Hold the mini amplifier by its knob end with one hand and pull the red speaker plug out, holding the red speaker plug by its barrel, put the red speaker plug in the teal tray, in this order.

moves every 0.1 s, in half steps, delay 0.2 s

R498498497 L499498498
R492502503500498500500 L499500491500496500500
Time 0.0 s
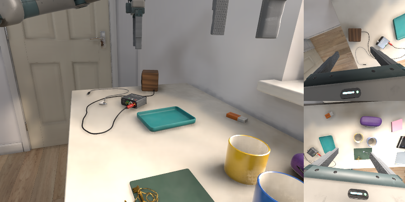C520 R532507338500600500515500401128e474451276 L483524473500600500515500401128e409470513

R486506511501494497489 L499504479499490503495
R471518530504488495500 L502514461498480504500
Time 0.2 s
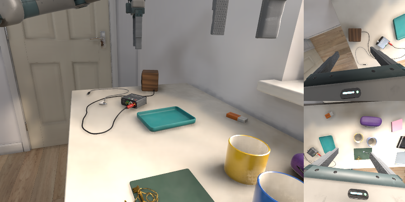C520 R532507338500600500515500401128e474451276 L483524472500600500515500401128e409470513

R455528549505480492481 L503522441495470508495
R439540569506472491500 L507528427494464509500
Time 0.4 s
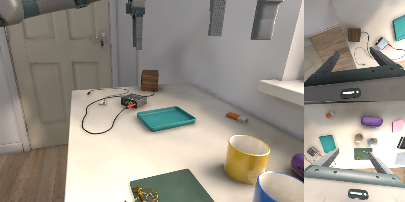C520 R530508340501600500518500402117e474452276 L483525470499600499520499402123e411470512

R429544582508468490487 L507532420494460509495
R423548588510466489500e509516506 L509532419494458509500
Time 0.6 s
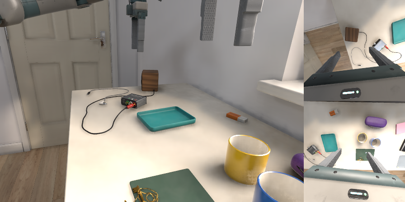C520 R525511346504600502526501403104e474453275 L484528464496600497531498405118e414471511

R421550589510464489487e508514514 L507532418494458509495e548500470
R419550589510464489500 L509532419494458509500
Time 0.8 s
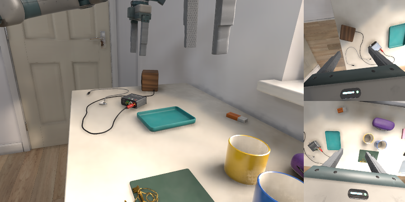C520 R519516354507600505535502407091e474454275 L484531457494600495543498410113e418471508

R421550589510464489487 L507534420494458509496
R421548589510464489500 L507536420494458509500
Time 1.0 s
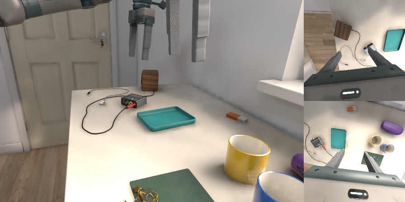C520 R512521362510599508546503411078e475455276 L485534449492599492555498416108e422471505

R420548590510464489487 L506540423494458509496
R420550590507464489500e517518550 L506548426494460509500
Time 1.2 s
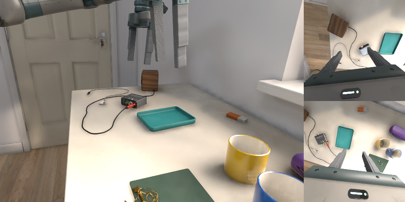C520 R505525370512598512556503417065e476456279 L486537443490599489565498424104e426472503

R420550590509466487487e516518556 L504554431493460507500
R421552589510464489500e515520559 L501558445493466507500
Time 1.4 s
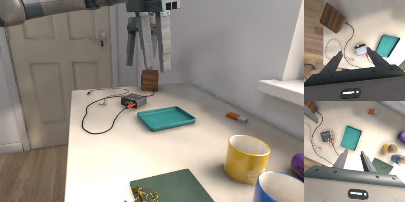C520 R498530378514598516565503424052e478458283 L487541436489598486575499433100e429473500

R421554589510464489497e518530562 L500558462495478503500
R427560583508468490500e518536567 L498546478497488502500
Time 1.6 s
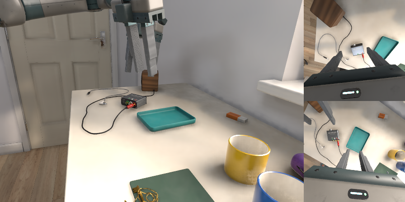C520 R491534387516597520573502431039e479459289 L487547430488598483582500443100e432476499

R436570578506472491500e517542569 L497530488
R454574559506480494500 L497514495
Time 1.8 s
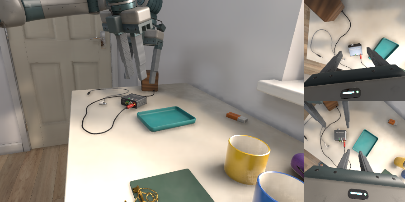C520 R485540395517596524579501439036e481461295 L487552428488598481584500446100e433478498

R473568540
R488550519
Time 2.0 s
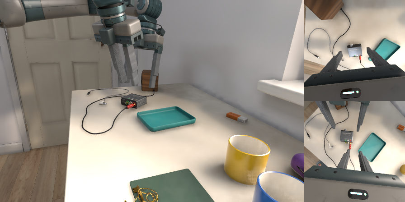C520 R480547401517595526584500445036e482465301 L487554428488597481585500447100e433479498

R494530506
R500512500
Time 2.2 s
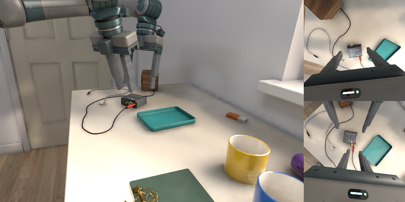C520 R479552403517595527585500447036e483469304 L487554428488597481585500447100e433479499

R499504498
hold
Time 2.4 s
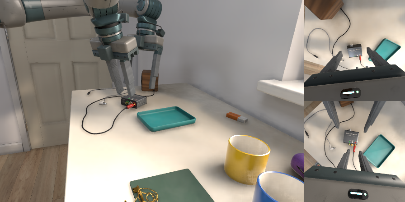C520 R479554404517595528584500447036e483470304 L487554428488597481585500447100e433479499

hold
hold
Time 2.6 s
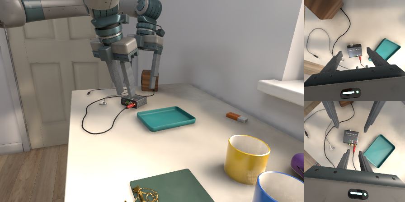C520 R479554404517595528584500447036e483470304 L487554428488597481585500447100e433479499

hold
L498498497
R497496495 L497496495
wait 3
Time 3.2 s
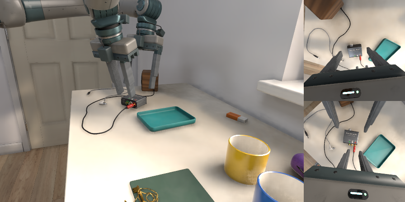C520 R479554404517595528584500446036e483470304 L487554428488597481585500447100e433479499

hold
R500506500 L498506497
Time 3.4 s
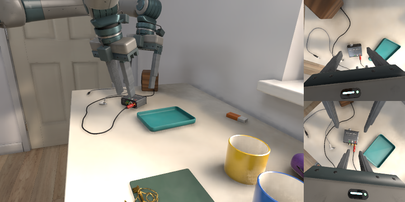C520 R479554403517595528584500446036e483470304 L487554427488597481585500447100e433479499

R501516502 L497516495
R504534507 L495534492502502499500
R507546512 L495548489e512520493
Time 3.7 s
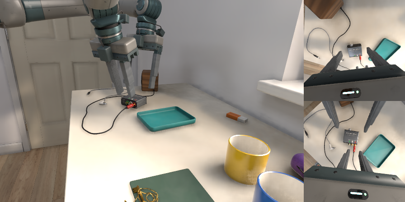C520 R479554404517595528584500446036e483471304 L487554427488597481585500447100e433480499

R508550514 L493554488e512522493
R506544513 L493546488
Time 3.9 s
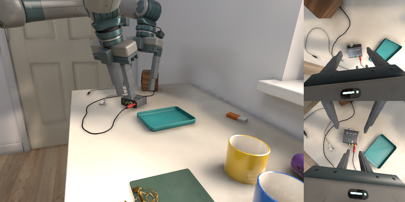C520 R480558404517595527584500446036e484474306 L487558427488598481585500447100e434481498

R505532508 L494536490
R503524505 L495524492
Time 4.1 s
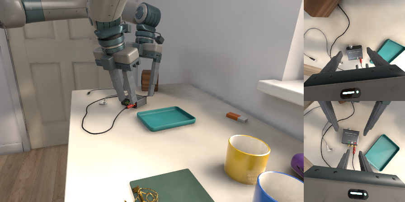C520 R481563406517595527584500447036e485477307 L486563426488598481584500446100e435483498

L497514495
R500504500 L498504497
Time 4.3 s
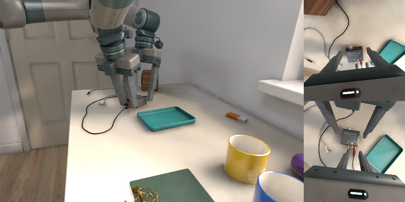C520 R481566407517595527584500446036e485479308 L486566425488598481584500446100e435485498

hold
L499498498500500500460
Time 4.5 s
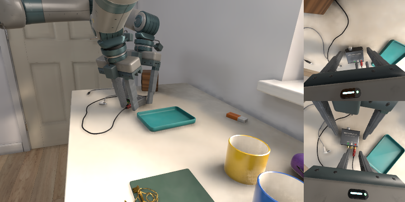C520 R481567407517595527584500446036e485479308 L486567425488598481584500446100e435485498

L499498498500500500460
L499498498500500500460
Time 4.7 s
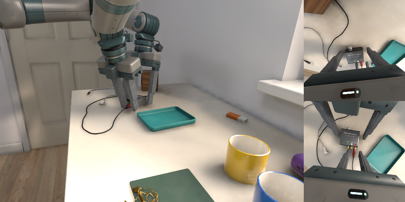C520 R481567407517595528584500446036e485479308 L486567425488598481584500446100e435485498

L498496497500500500460
L498498497500500500490
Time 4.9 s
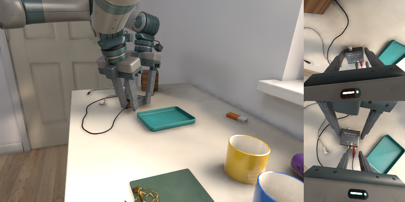C520 R481567407517595528584500446036e485479308 L486567425488598481584500446069e435485498

L498498497500500500490
L499498498500500500490
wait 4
R497498499500500500464
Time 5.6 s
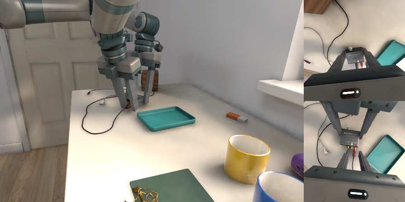C520 R481567407517595528584500446036e485479308 L486567425488597481584500446069e435485498

hold
hold
hold
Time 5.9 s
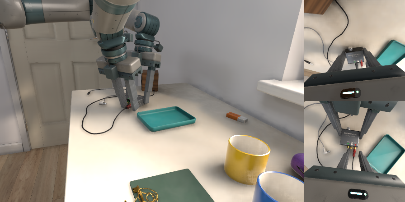C520 R481567407517595528584500446015e485479309 L486567425488597481584500446069e435485498

R496498493
R493498488
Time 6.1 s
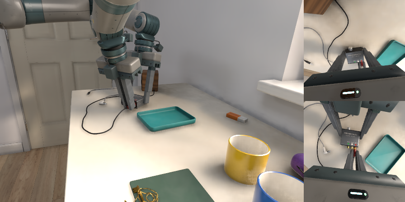C520 R481567407517595527584500446010e485479309 L486567425488597481584500446069e435485498

R487498480
R483498473
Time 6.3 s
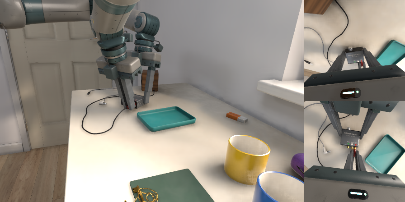C520 R481567407517594528585500447010e485479308 L486567425488597481584500446069e435485498

R480500468
R478500464 L503498508
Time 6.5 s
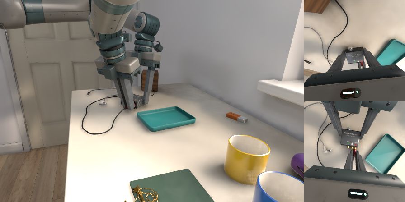C520 R480567406518594529584500446010e485479307 L485567424487597480584500445069e435485497

R477500463
R476502461
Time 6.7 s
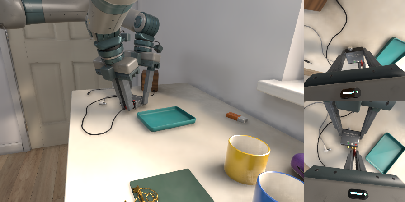C520 R480566405518594530584500446010e485479305 L484567423487597479583500445070e436486497

R484498470
L500498500
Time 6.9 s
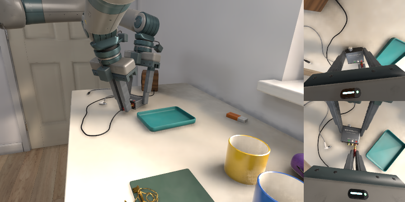C520 R477567401518594528584500446010e485479303 L485567425488597481584500446070e435485498

hold
hold
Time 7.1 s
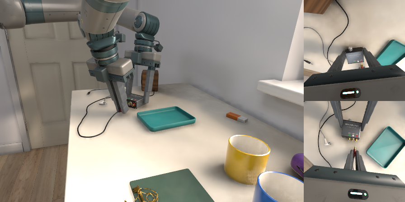C520 R477567399517595528584500446010e485479302 L485567425488597481584500446069e435485498

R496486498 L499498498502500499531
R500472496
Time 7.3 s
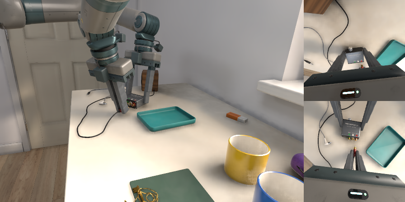C520 R477567399517595528584500446010e485479302 L485567425488597481584500446069e435485498

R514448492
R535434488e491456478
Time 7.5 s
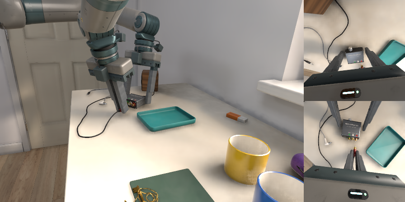C520 R477565399517595527584500446010e485477302 L486567425488598481584500446100e435485498

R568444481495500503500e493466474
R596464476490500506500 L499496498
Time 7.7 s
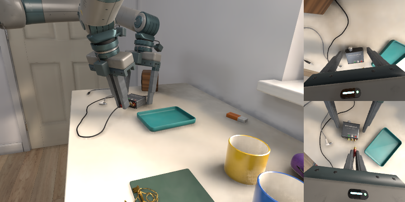C520 R479560399517595527585500447011e484474300 L486567425488598481584500446100e435485498

R614486471485500510500 L500488500
R617500472483500511500 L502474503
